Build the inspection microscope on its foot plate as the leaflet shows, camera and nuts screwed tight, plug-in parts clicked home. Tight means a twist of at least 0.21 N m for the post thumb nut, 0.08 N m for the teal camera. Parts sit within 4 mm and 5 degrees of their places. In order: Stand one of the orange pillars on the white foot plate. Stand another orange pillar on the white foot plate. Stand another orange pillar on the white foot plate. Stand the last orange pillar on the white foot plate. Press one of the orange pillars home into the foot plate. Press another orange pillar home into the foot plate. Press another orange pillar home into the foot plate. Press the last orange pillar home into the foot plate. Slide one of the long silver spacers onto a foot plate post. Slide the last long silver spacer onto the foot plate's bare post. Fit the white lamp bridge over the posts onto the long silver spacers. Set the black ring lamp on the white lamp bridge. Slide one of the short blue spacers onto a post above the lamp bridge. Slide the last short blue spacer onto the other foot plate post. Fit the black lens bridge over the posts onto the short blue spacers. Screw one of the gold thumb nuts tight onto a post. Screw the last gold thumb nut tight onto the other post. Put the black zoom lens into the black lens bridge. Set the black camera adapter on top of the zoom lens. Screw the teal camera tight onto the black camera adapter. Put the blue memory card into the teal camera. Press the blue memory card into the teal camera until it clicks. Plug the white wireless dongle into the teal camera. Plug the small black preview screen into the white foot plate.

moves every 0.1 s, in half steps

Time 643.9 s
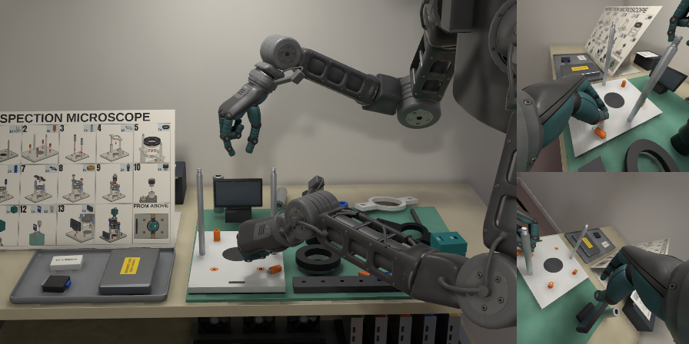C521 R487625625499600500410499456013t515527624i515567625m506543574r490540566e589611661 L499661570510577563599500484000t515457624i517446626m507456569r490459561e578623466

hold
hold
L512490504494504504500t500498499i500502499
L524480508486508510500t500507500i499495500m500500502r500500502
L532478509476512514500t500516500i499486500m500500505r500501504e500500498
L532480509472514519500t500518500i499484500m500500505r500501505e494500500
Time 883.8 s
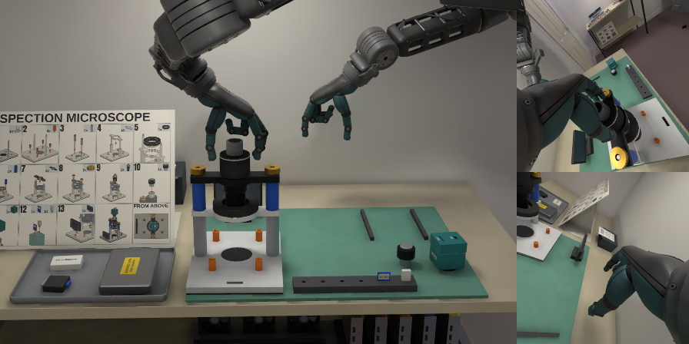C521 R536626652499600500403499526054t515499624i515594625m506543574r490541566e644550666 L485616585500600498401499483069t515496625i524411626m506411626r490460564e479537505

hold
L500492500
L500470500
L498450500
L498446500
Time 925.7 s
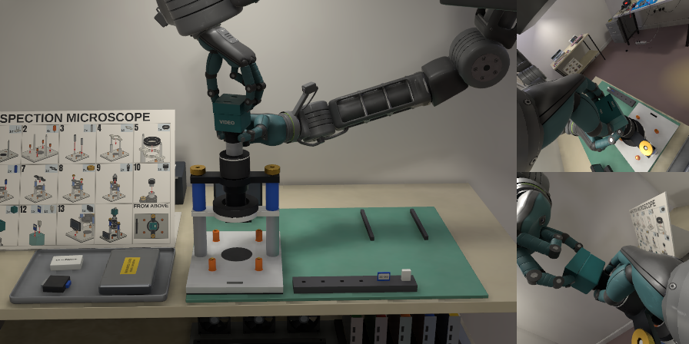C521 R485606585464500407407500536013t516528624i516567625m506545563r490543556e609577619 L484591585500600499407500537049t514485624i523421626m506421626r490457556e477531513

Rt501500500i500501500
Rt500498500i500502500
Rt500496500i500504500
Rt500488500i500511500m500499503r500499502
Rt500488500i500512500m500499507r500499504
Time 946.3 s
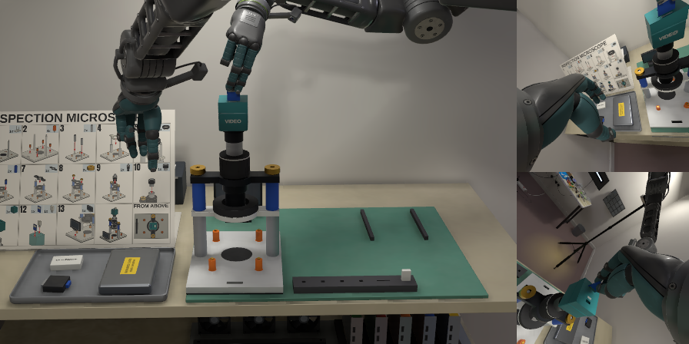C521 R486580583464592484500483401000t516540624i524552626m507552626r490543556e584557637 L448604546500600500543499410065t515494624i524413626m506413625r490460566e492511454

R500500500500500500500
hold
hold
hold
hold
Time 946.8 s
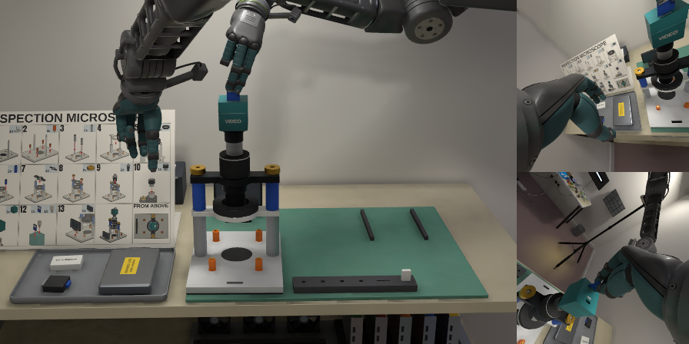C521 R486580583464592484500483401000t516540624i524552626m507553626r490543556e584557637 L448604546500600500543499410065t515494624i524413626m506413625r490460566e492511454

hold
R500492500500498500500
R500484502500496500500
R498484502500496500500
hold
hold
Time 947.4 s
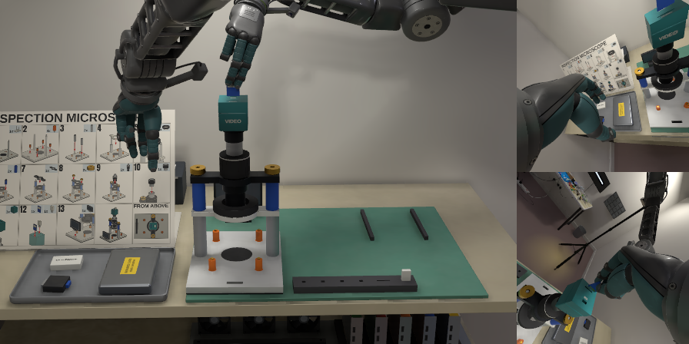C521 R486578583465592483502483401000t516540624i524552626m507553626r490543556e583556637 L448604546500600500543499410065t515494624i524413626m506413625r490460566e492511454

hold
hold
R500500498502498500500
R500504498502496502500
R500508498502496502500
R500512500
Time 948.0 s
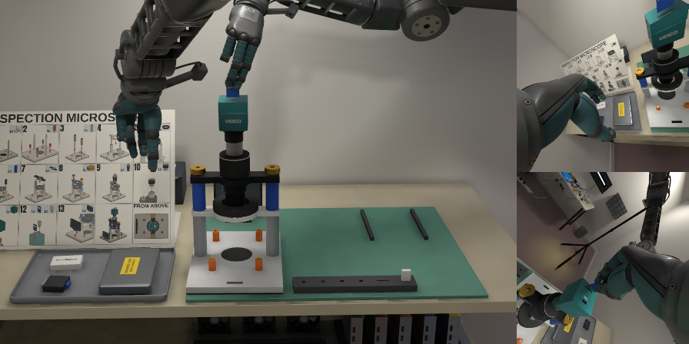C521 R486579583464592484504484401000t516540624i524552626m507553626r490543556e582556637 L448604546500600500543499410065t515494624i524413626m506413625r490460566e492511454

R500512500
R500512500
R500512500
R500514500
R500514500
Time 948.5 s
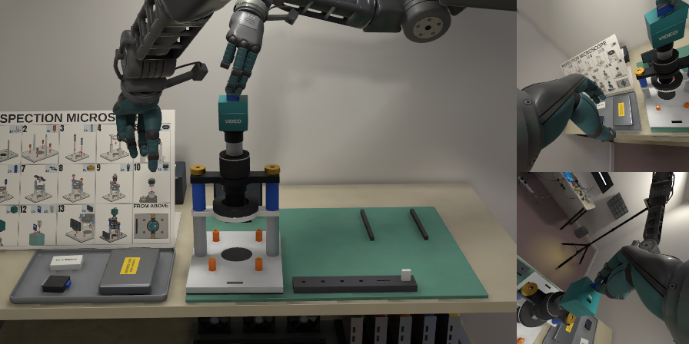C521 R486582583464592484505485401000t516540624i524552626m507553626r490543556e583556637 L448604546500600500543499410065t515494624i524413626m506413625r490460566e492511454

R500512500
R500510500
hold
hold
hold
Rt501505498i499497499m499496498
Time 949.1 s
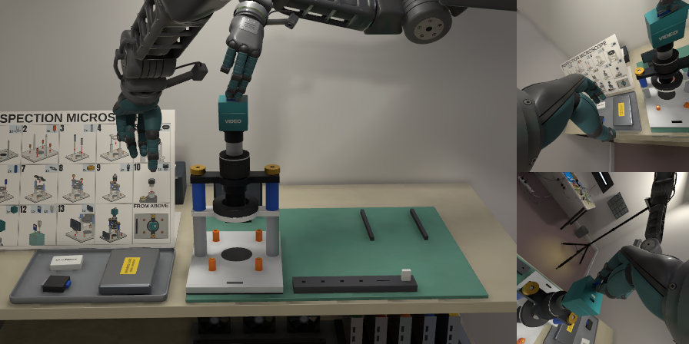C521 R486584583464592484505485401000t516540624i524552626m507553626r490543556e583557636 L448604546500600500543499410065t515494624i524413626m506413625r490460566e492511454

Rt500501500i500499500m500499500
Rt500498500i500502500m500502500
Rt500496500i500505500m500505500
Rt500493500i501510499m500510499r500499502
Rt500492500i499509499m500508499r500498506
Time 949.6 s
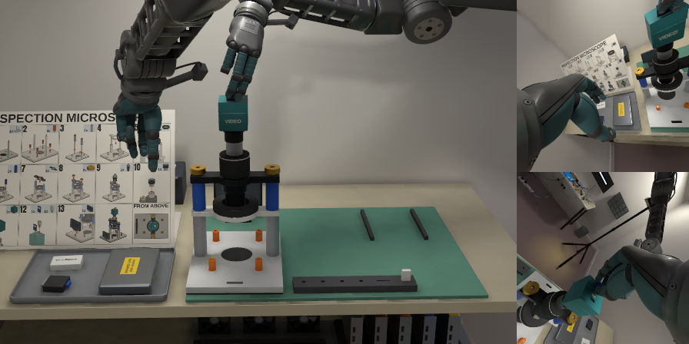C521 R486584583465592484505485401010t516534624i525559626m507559625r490543557e583557636 L448604546500600500543499410065t515494624i524413626m506413625r490460566e492511454

Rt500497500i499505499m500504499r500497507
Ri499500500m499500500r500498506
Rt500501500r500499504
Rr500500503
hold
hold
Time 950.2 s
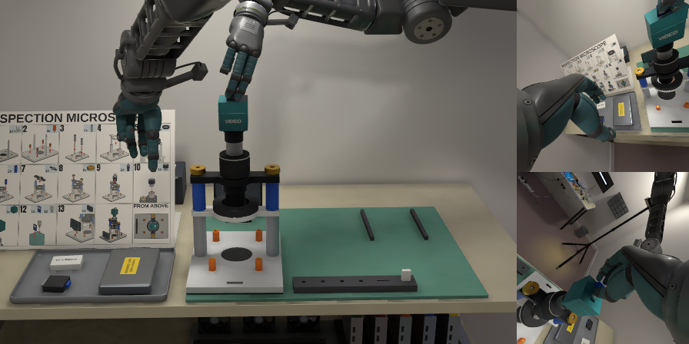C521 R486584583464592484505485401013t515533624i524561625m506561625r490540566e583557636 L448604546500600500543499410065t515494624i524413626m506413625r490460566e492511454

R506486502
R514464506
R518452510
R518454510
R514466506
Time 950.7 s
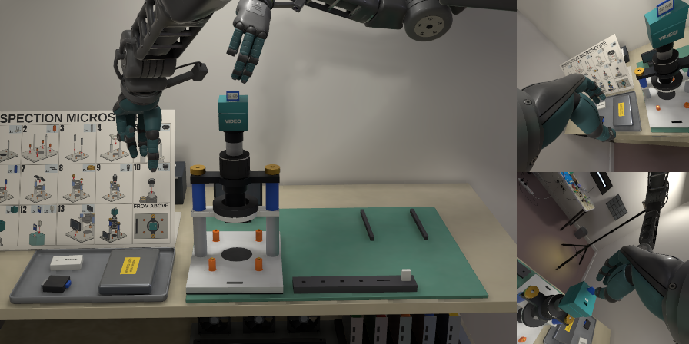C521 R490575584464592484505485401013t515533624i524561625m506561625r490540566e584556639 L448604546500600500543499410065t515494624i524413626m506413625r490460566e492511454

hold
hold
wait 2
R500498500t504502501i500505501m500501501
Rt526512497i502526502m501513505r500499507
Rt545530485i503555493m501544504r499508533
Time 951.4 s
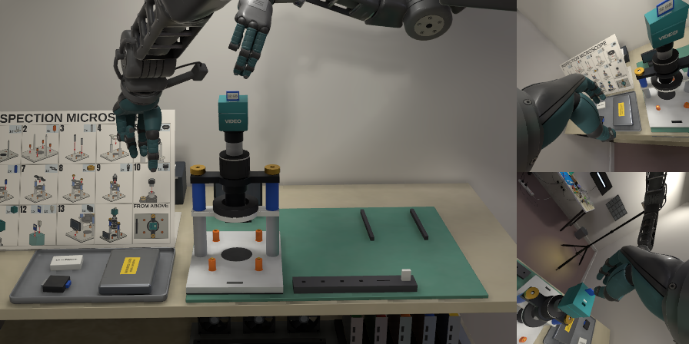C521 R490573585464592484505485401016t523535625i524568627m506564627r490540567e584556640 L448604546500600500543499410065t515494624i524413626m506413625r490460566e492511454

Rt545546469i503569476m499575488r495549553
Rt522554458i501554472m498570478r493594532
Rt498545462i500528480m497544478r494596498
Rt492526477i499510491
Rt494509493i498499502m499503497
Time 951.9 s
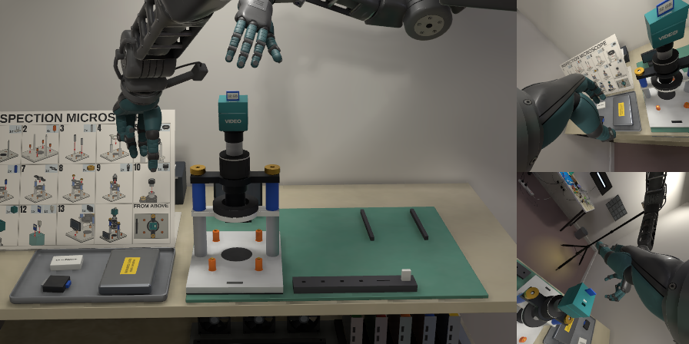C521 R490573585464592484505485401029t562600576i527640601m504647609r483639603e584556640 L448604546500600500543499410065t515494624i524413626m506413625r490460566e492511454

Rt499493506i493479517m499480512r500496503
Rt493478513i490447528m499433515r502451521
Rt481465512i493421521m501404483r505409502
Rt466458501i497428507m503421457r507410464
Rt466459497i500456497m502462455r506446451
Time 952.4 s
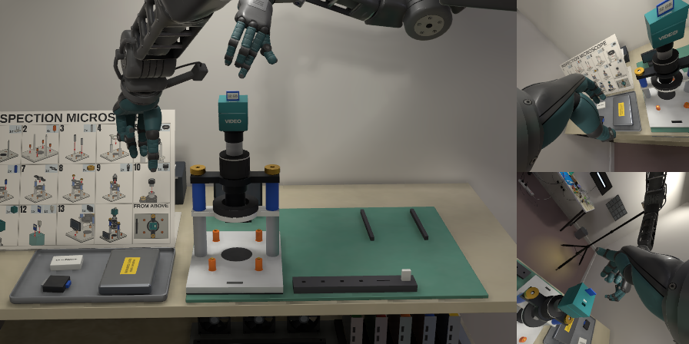C521 R490573585464592484505485401000t556589586i516567629m505552600r487555604e584556640 L448604546500600500543499410065t515494624i524413626m506413625r490460566e492511454

Rt468458496m501492478
Rt470457492i500492498
Rt473460492m500499498r500500494
R500500500500504500500t473458490i499494498m500499498r500500495
R498502500498512498500t475459490i498493498m500499498
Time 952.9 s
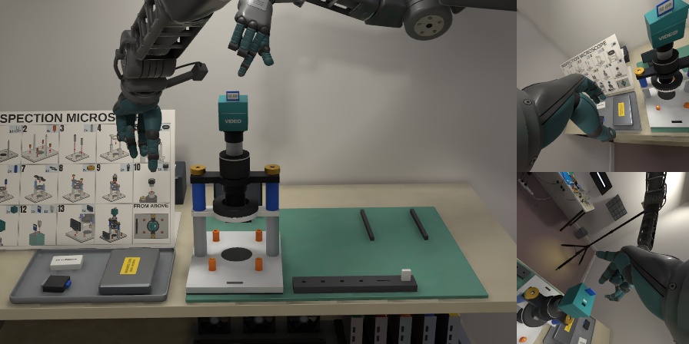C521 R490573585464592484504484401000t552587590i515558627m506543578r490540568e585556640 L448604546500600500543499410065t515494624i524413626m506413625r490460566e492511454

R496504498494524494500t474458490m500500498
R496504498492532492500t475457489i497493498
R496504498490536492500t477459490i497492498
R496502500490538492500t487457485i497495498m500500499
R496504500490538492500t491466495i497496498
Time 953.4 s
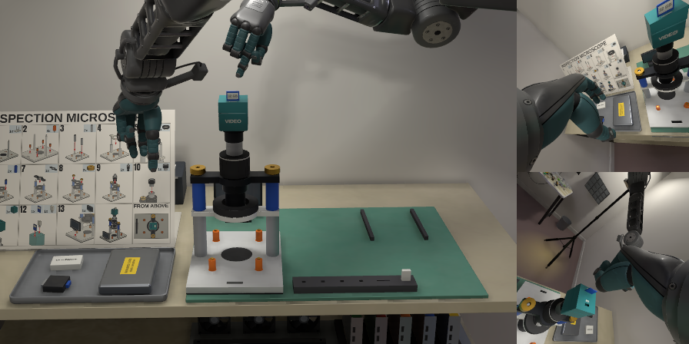C521 R489574584466593487476478405000t532556582i517550625m506543576r490540566e589560639 L448604546500600500543499410065t515494624i524413626m506413625r490460566e492511454

R496504498492538492500t496489499i496499499
R496504498492538490500t497496499i496502500m500501499
R496502498490540490500t498498498
R494502498490540492500t499498498i496502500
R494504498492538492500e512508498
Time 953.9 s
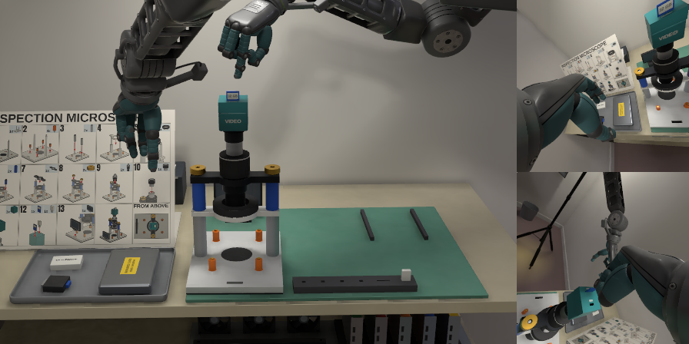C521 R488575584470595490444474421000t528545580i517548625m506544574r490540566e594565636 L448604546500600500543499410065t515494624i524413626m506413625r490460566e492511454

R494502498492538492500t499498500i497501500e508502506
R494504500490538492500t498499500
R496504498490538492500i498501500
R496504498490538490500t498500500
R496502500492538490500t498500500i499500500
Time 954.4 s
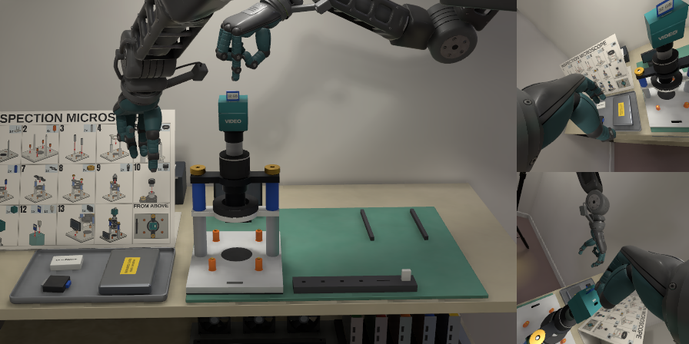C521 R487576584474596491420473447000t526543580i517547624m506544574r490540566e596567634 L448604546501600500543499410065t515494624i524413626m506413625r490460566e492511454

R496504498492536492500t498501500i499502500e502512476
R496510498494530494500t498501500i499501500e500502494
R496522498496518496500t497501500e502498506
R498528502498510498500
R500526500
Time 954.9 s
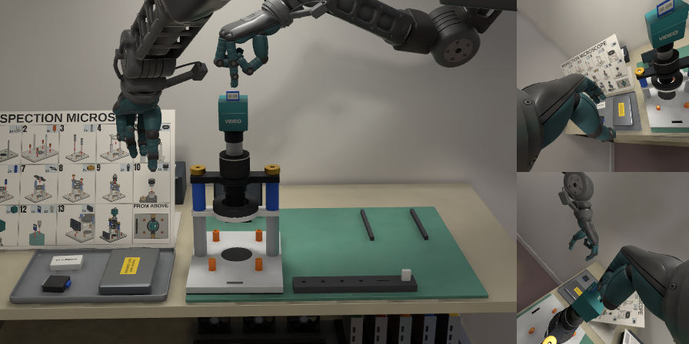C521 R486580584477597492409475467000t522544580i518546624m506544574r490540566e597569631 L448604546500600500543499410065t515494624i524413626m506413625r490460566e492511454

R502518500
R500516502
R502520502
R504520502500500498500
R504520502502500496500i499503501
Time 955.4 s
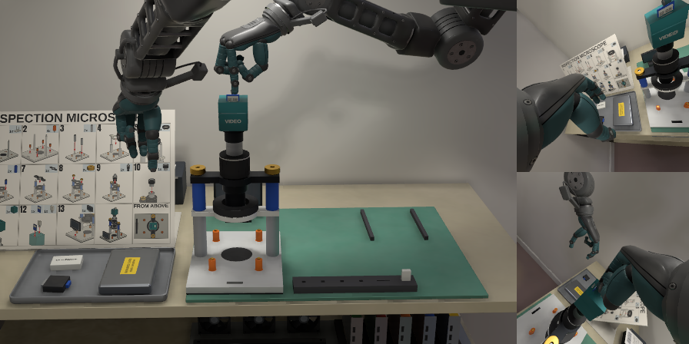C521 R486582584476597491409475468000t522544580i518545624m506544574r490540566e598569631 L448604546500600500543499410065t515494624i524413626m506413625r490460566e492511454

R504524502
R504528502i499504501
R506530504
R506530504502500494500
R506530504i499503501
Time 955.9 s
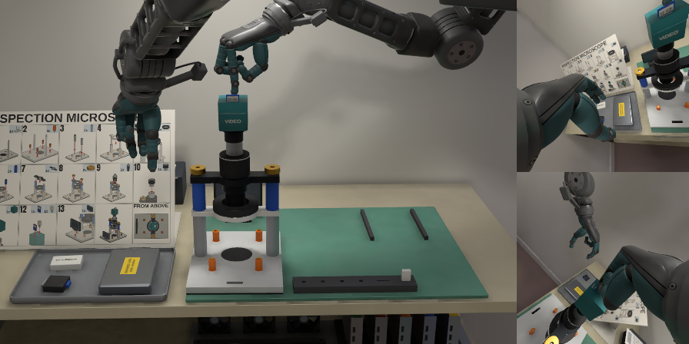C521 R486582584476597491409475468000t522544580i518545624m506544574r490540566e598569631 L448604546500600500543499410065t515494624i524413626m506413625r490460566e492511454

hold
hold
R504502502502500498500i499505502
R502476500
R498466498500500500500i499505501
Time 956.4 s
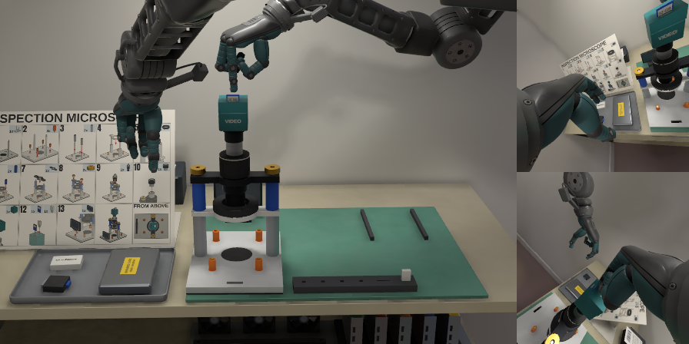C521 R486580584478597492408476468000t522544580i517550625m506544574r490540566e597569631 L448604546501600500543499410065t515494624i524413626m506413625r490460566e492511454

R496468498t499500500i500501500
R500486498i500498500
Ri501496499
R500498500i500497499
Ri500499500
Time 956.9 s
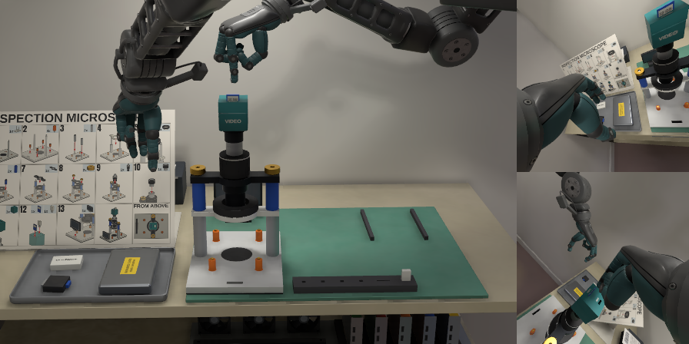C521 R486577584477597492409476468000t521544580i518546624m506544574r490540566e596568631 L448604546500600500543499410065t515494624i524413626m506413625r490460566e492511454

hold
Rt500501507i499511503
Rt498493528i497528505
Rt496470542i498546502
Rt495446534i499547497
